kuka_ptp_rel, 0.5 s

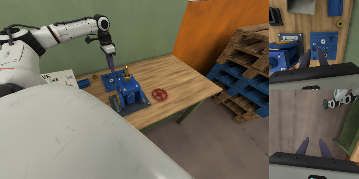R joints -8 125 0 72 125 -92 9, 382 -588 1128, 1 0 -100, 40 92 0, 45. L joints 101 79 -97 90 92 -94 -7, 423 505 961, -1 0 -100, 30 95 -1, 29. Torso joints 364. Base. Head 40 49. Camera 130 50 1331, 50 43 -75, 64 -76 0

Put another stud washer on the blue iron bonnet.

R: PTP_REL {A1 0.05, A2 -0.06, A3 -0.05, A4 0.08, A5 -0.05, A6 0.06, A7 0.03}
L: PTP_REL {A1 -8.81, A2 -2.18, A3 -8.36, A4 -2.68, A5 -1.04, A6 17.00, A7 -0.52}
